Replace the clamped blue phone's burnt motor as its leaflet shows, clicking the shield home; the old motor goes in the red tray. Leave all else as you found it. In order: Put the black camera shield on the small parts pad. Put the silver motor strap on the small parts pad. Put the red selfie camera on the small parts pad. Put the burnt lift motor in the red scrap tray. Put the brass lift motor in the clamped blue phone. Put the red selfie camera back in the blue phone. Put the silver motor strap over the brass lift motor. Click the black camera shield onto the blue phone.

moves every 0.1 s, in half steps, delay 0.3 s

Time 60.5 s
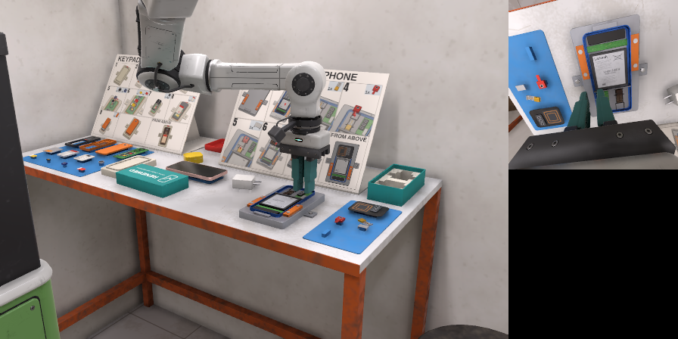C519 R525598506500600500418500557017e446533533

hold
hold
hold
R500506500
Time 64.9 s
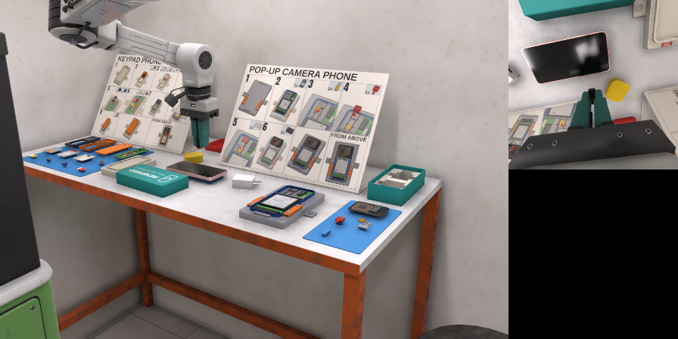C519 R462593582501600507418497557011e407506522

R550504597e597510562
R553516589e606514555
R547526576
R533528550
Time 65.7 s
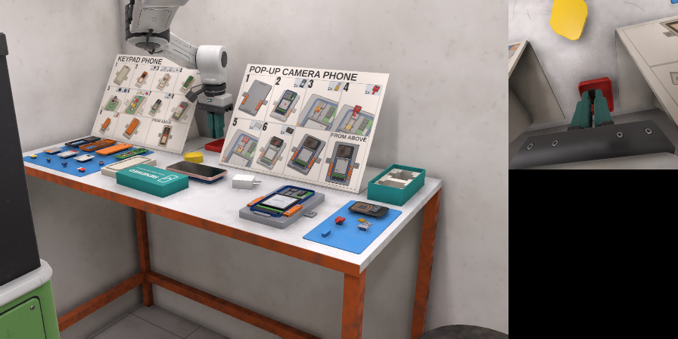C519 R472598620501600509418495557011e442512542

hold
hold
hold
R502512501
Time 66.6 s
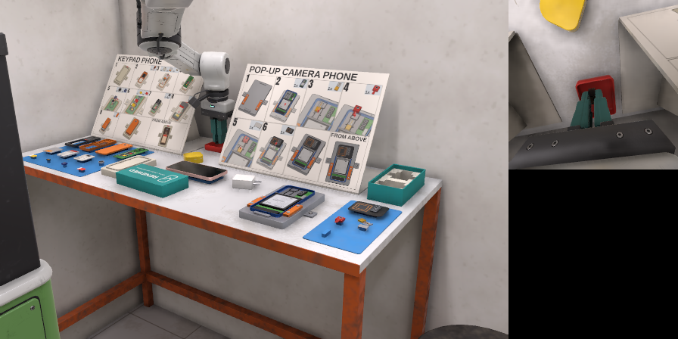C519 R473602621501600510418495557011e447515542

hold
hold
hold
R498500499500500500510
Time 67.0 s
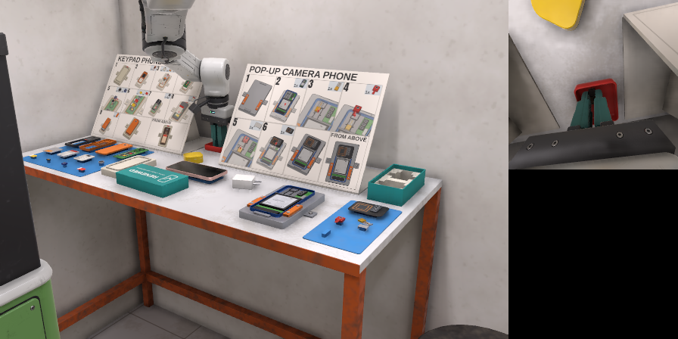C519 R473606621501600510418495557011e449517542

R498500499500500500505
hold
hold
R501498498
R501492498
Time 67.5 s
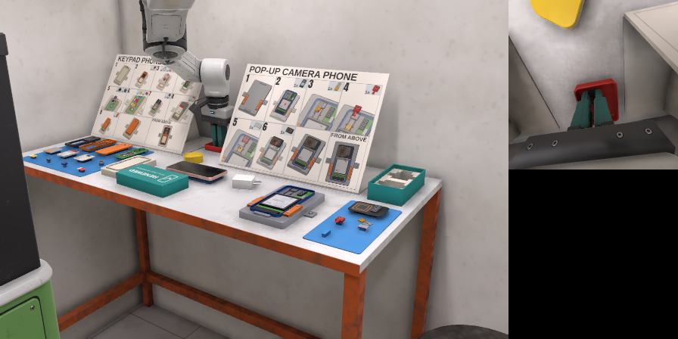C519 R473606621501599510418495557015e450517542

R500484500
R500472500
R500464500
R496464494
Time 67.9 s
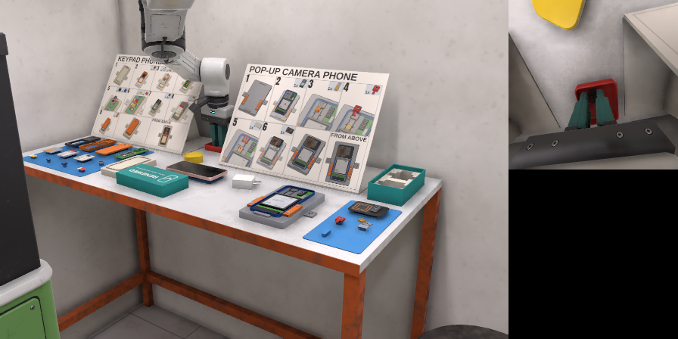C519 R473605621501599510418495557016e449517542

R493470485
R479468463e432476482
R467468439e406472466
R455476424e396478452
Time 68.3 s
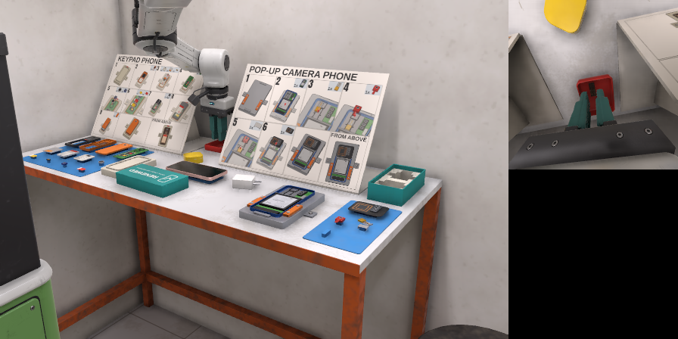C519 R472599620501599510418495557016e444513542

R454490415e405488446
R460496411e413492441
R470498406e425492443
R490500403e438492448
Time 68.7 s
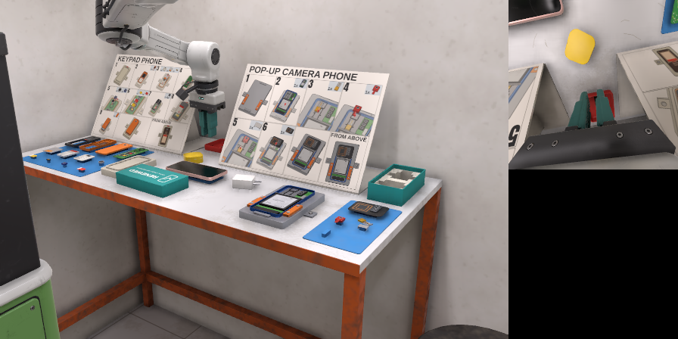C519 R465593607500599511418494557016e426508536

R509500403e450494455
R529500406e465496466
R541500411e480496480
R552500415498506499500
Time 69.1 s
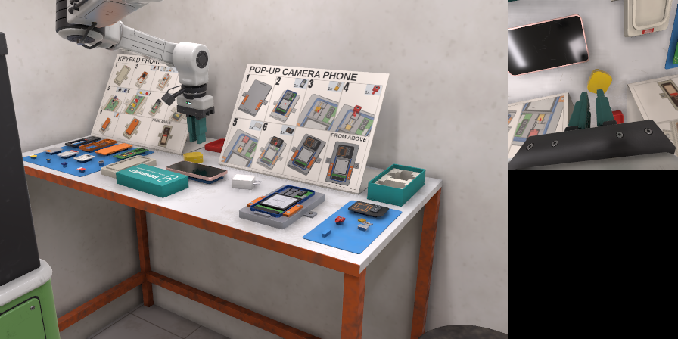C519 R460593588501599511418494557016e410506524

R556500416496512499500
R561500420496518501500
R564500423497524501500
R568500424497532501500e520500522
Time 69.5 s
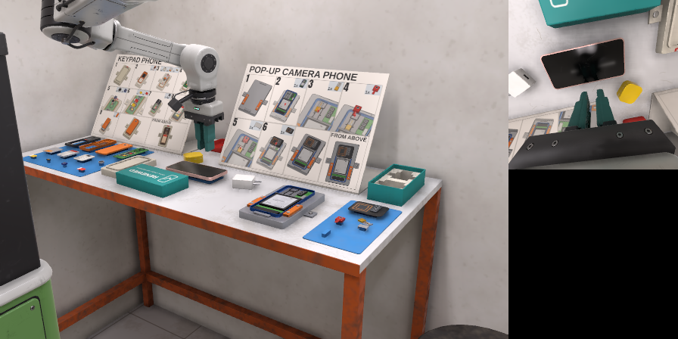C519 R469593569501599510420495559016e404506519

R567498426497538501500e523500525
R568498429497542501500e531498532
R568498429496546501500
R570500430497550501500
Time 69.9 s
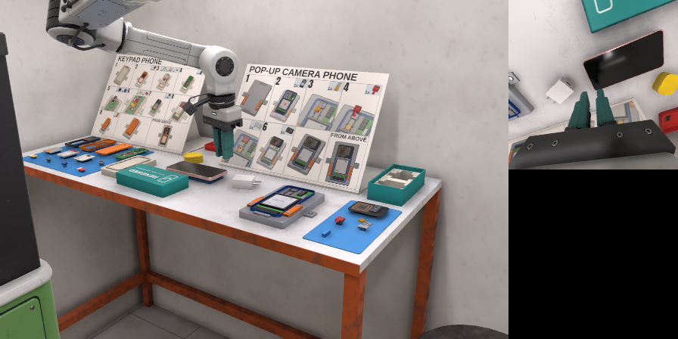C519 R482593552502600508433495574016e406507521

R570500430498552499500
R572498430497554501500
R572498430497556501500
R574500431497558501500e584504550
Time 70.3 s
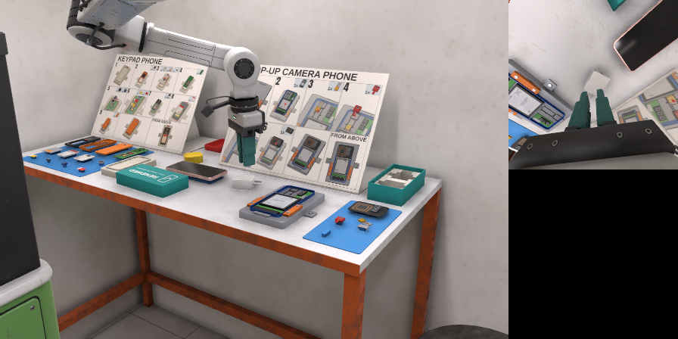C519 R497593537504600506463496593016e415508528

R573500433499558502500
R572498435499558502500
R573500433499556502500
R575502434499554502500
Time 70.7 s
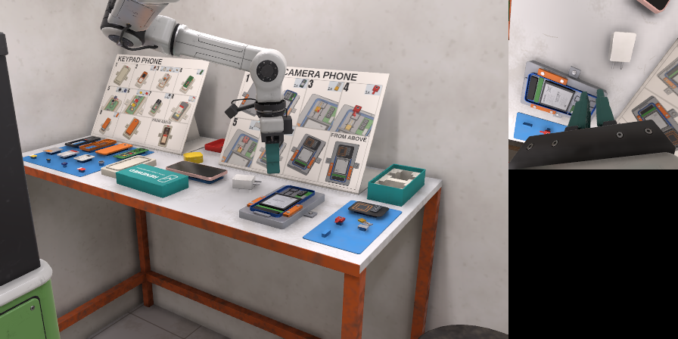C519 R512593522504600502504497600016e430509538

R574504435499552502500
R574506437499548502500
R574508437499544502500e616512503
R574512437499540502500e617512495
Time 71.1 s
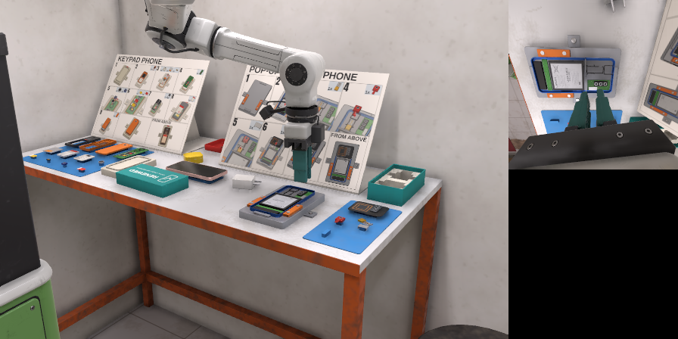C519 R528593507503600501544498590016e453512545

R573518439500536500500
R570526442500530500500
R563530450500524500500
R545530465501518503500
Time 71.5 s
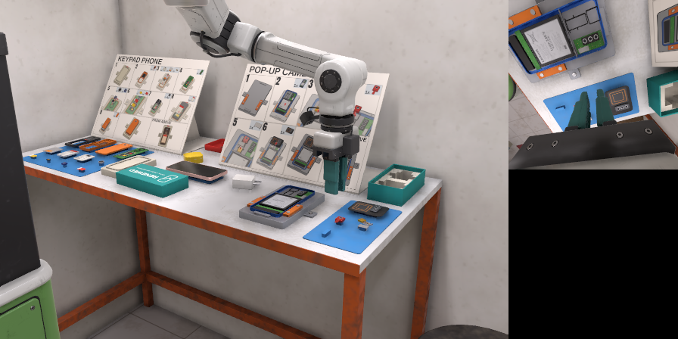C519 R543595494501600500570499571016e478514546

R526524480501512503500
R512512491
hold
R500500500
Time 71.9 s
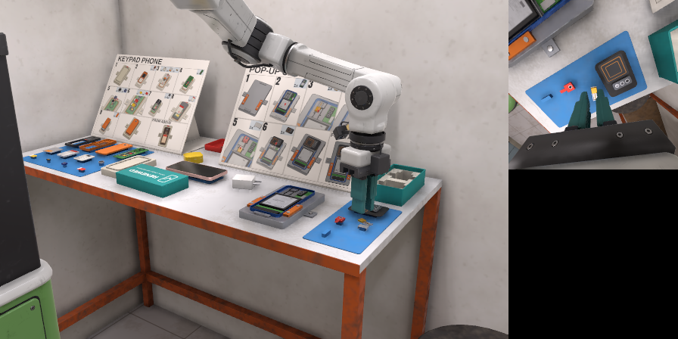C519 R555602485500600500581500558016e496520540

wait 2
R500508500
R500518500
R500520500
R500514500
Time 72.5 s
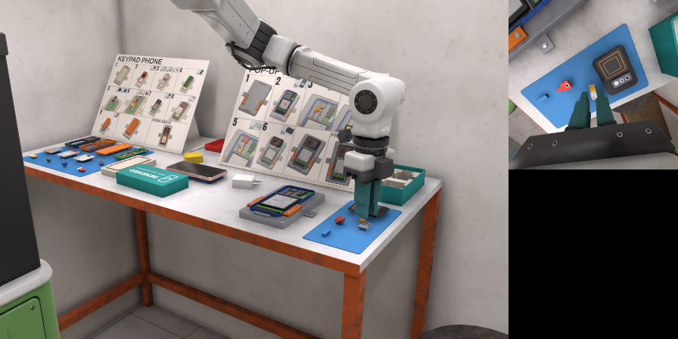C519 R556603484500600500582500557016e498521539

R500510500
hold
hold
R499500497500498500484
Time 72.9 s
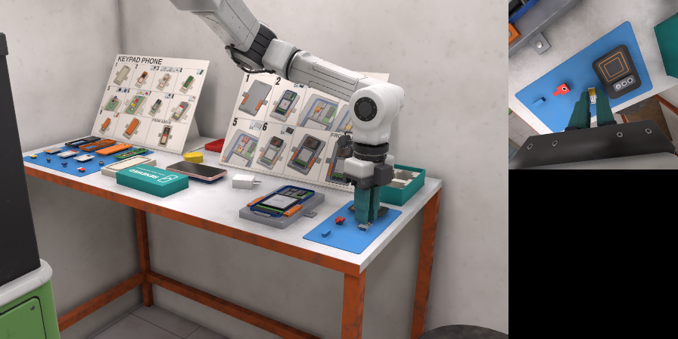C519 R556606484500600500582500558016e498523538

hold
R500500500
hold
hold
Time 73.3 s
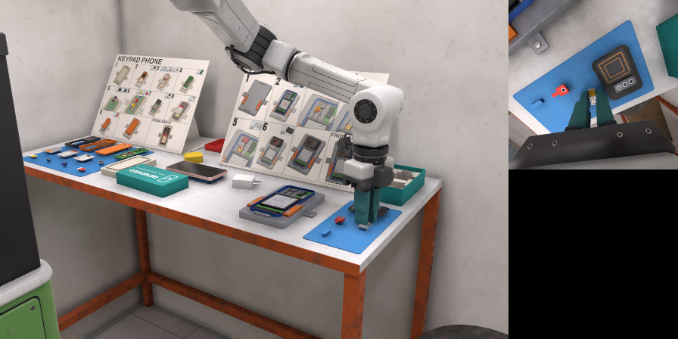C519 R556607484500600500581500558016e498523538

hold
hold
hold
R500502500
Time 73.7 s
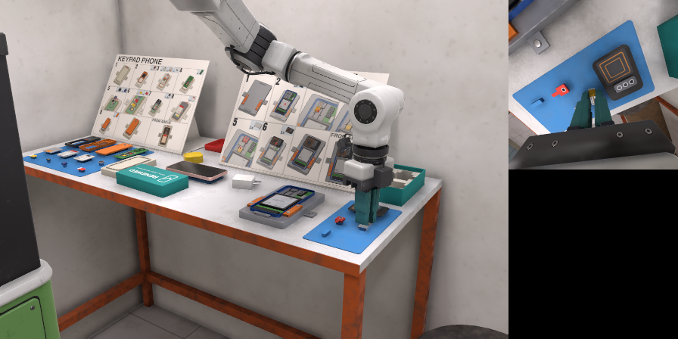C519 R556607484500600500581500558012e498523538

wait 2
R500496500
R500490500
R500482500
R498478499e502484507
R496480501500492500500
R492484505500480500500
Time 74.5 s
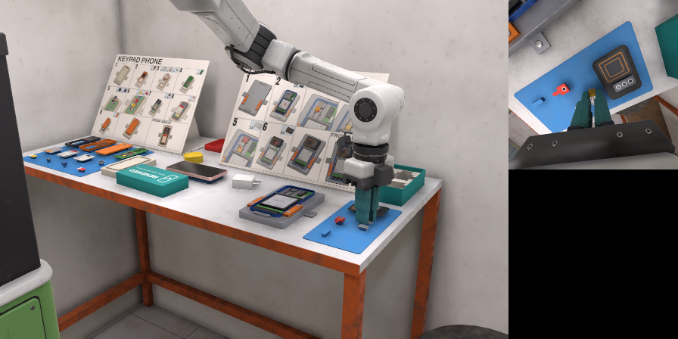C519 R556606484500600500581500558011e498523538

R481482517500464500500
R469480527500448500500
R455480537500432500500
R443482545500422500500e407510511
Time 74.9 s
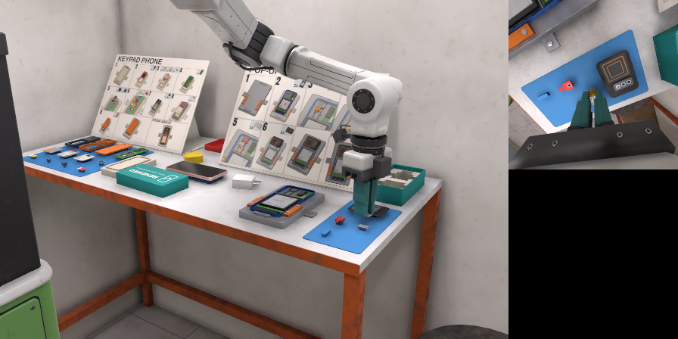C519 R554602485500600500575500566011e497521539

R434488553500414500500e394510504
R431492556500408500500
R431496556499406502500
R433500557501406503500
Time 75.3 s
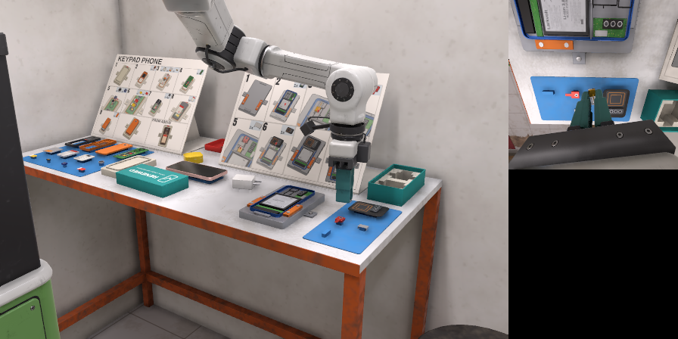C519 R544598494501600500532500595011e481523542

R434506555501410503500
R437508552500418500500
R446512542500428500500e423514466
R461514533500440500500
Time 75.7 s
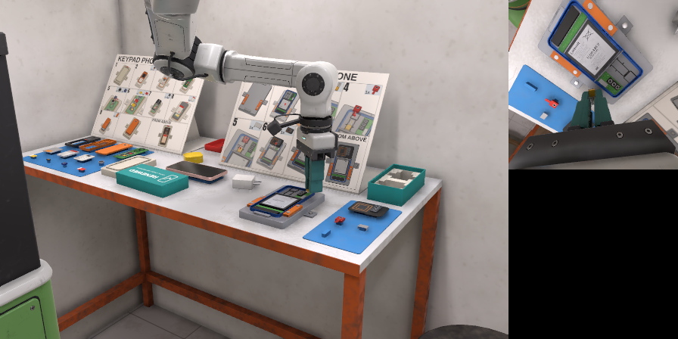C519 R530598506500600500464500593011e457527539

R475512521502456501500
R485510512502472501500
R494506506500486500500
hold
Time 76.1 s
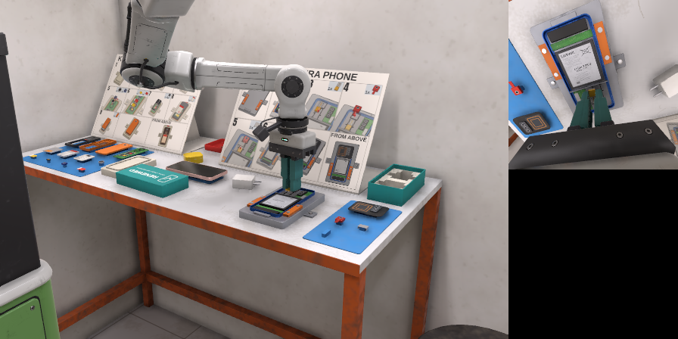C519 R519600514500600500423500564011e440531531

hold
hold
R501504498
R501508498
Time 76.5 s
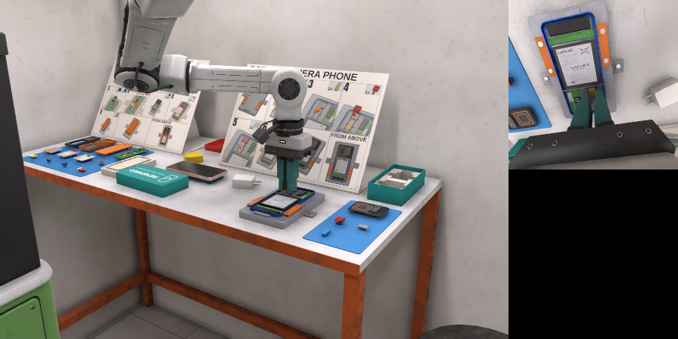C519 R518602516500600500418500557011e437533529

R500508500
R500506500
R500504500
hold
R500502500
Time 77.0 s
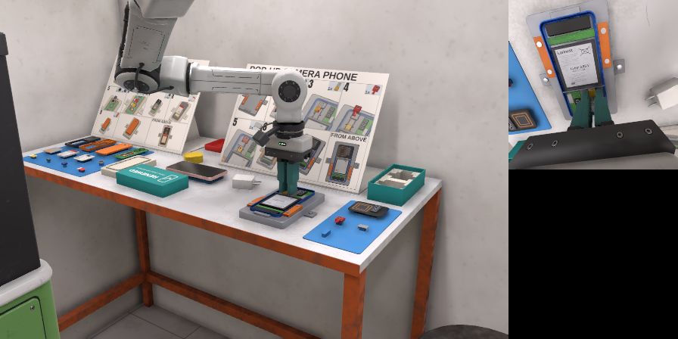C519 R518603516500600500418500557011e437533528

hold
hold
R500502500500500500510
R500502500500500500506
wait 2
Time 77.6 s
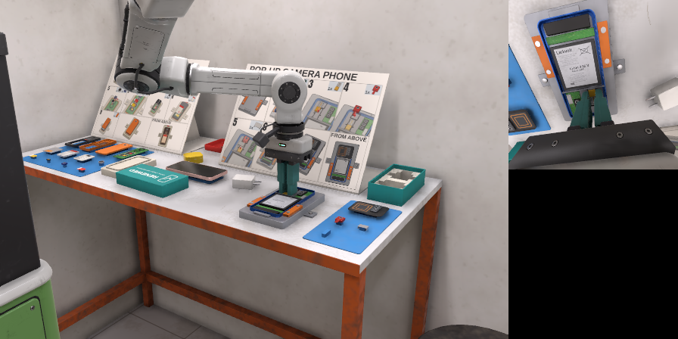C519 R518603516500600500418500557011e437534528

R498498499
R500492500
R504486495
R509482486
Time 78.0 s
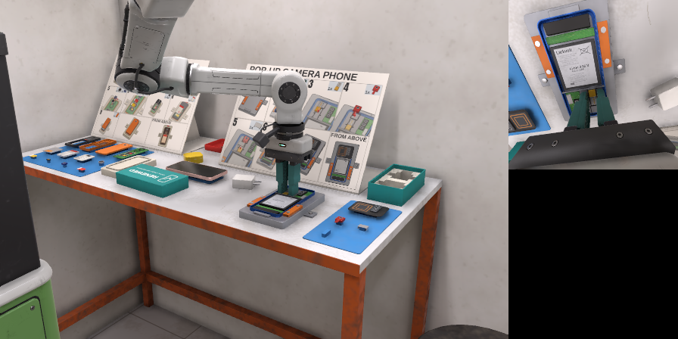C519 R518603516500600500418500557017e437534528

R522480470500500500504
R535480451
R544484437
R547488430
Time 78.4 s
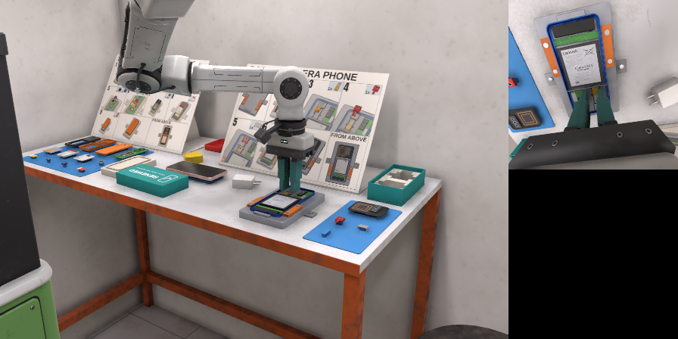C519 R519601514500600500418500557017e438533529

R550496427
R550502427e576532491
R549506428
R546512432
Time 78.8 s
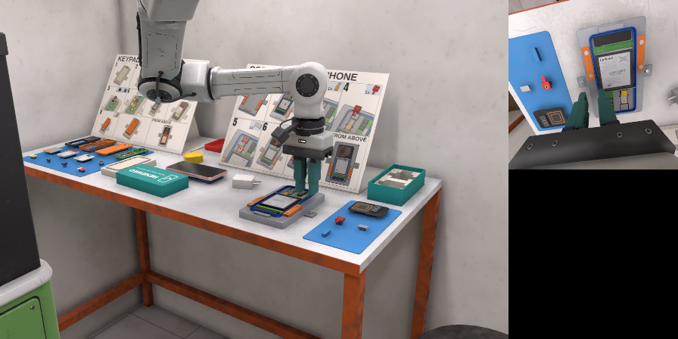C519 R529597500500600500418500557021e449539529

R539518444
R526520463
R514516479
hold
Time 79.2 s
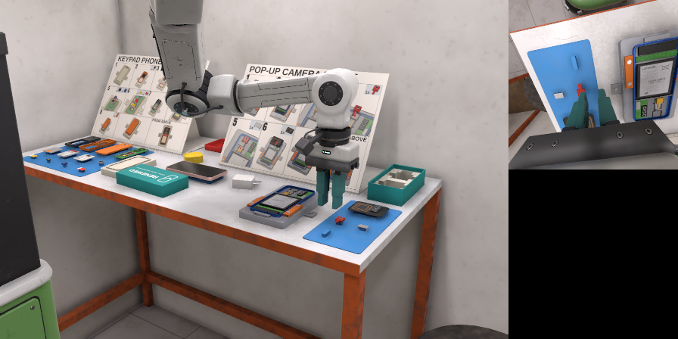C519 R539600485500600500418500557021e465546525

hold
hold
hold
R500506500
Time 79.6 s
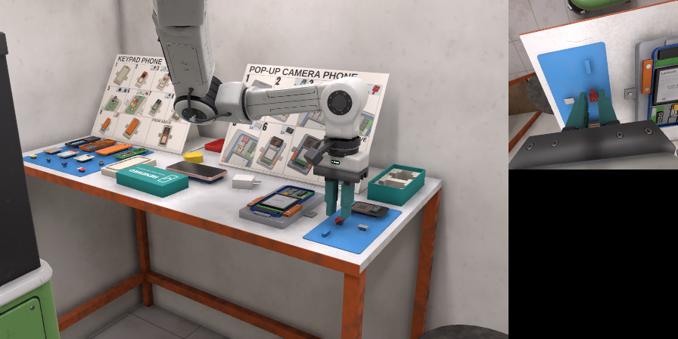C519 R541602481500600500418500557021e469550523

R500512500500502500500
R501512498
R501510498
R500506500
R500504500
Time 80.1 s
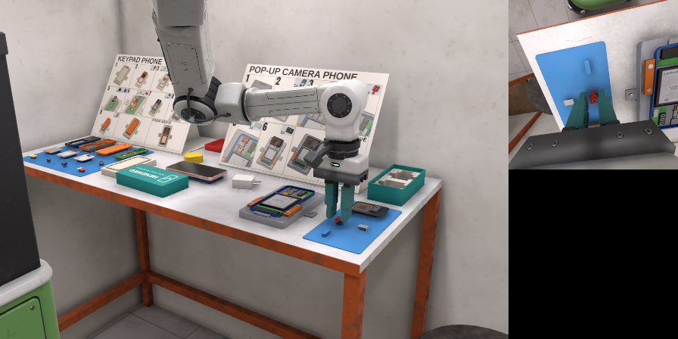C519 R541604481500600500418500558021e469550522

hold
R500500500
R500498500500500500479
hold
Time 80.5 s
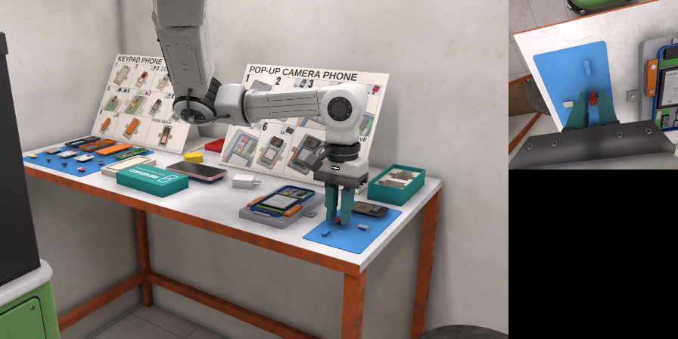C519 R541605481500600500418500558021e469550522

hold
hold
hold
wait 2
R500502500
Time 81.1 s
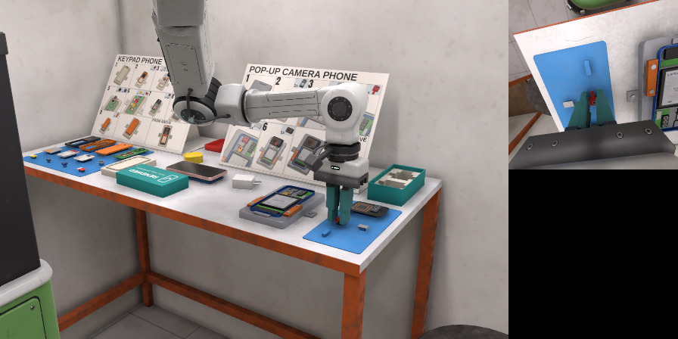C519 R541605481500600500418500558015e469550522

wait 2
R500496500
R499488502
R495480509
R489476519
R476474542
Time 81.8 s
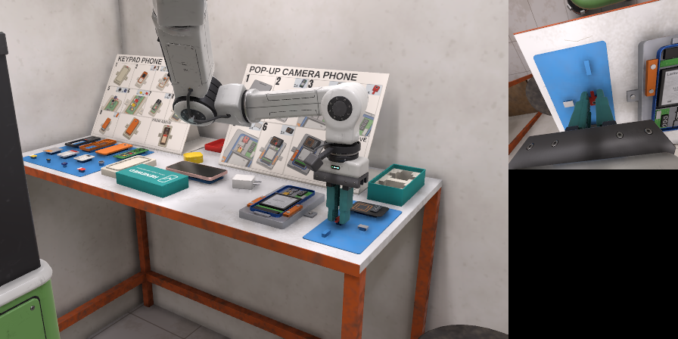C519 R541605481500600500418500558015e469550522

R465476562
R458482576
R456488580e434458525
R456494582e433458521
